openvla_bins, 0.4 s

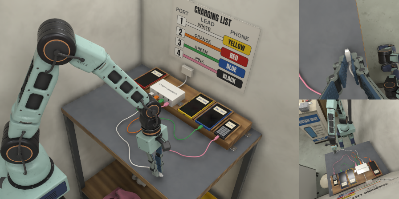R 28 253 1175, 12 83 55, -66 48 -58, 11. Base. Camera 1843, 2 -76 -65

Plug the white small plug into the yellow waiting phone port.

133 88 122 129 87 93 11 128 128 128
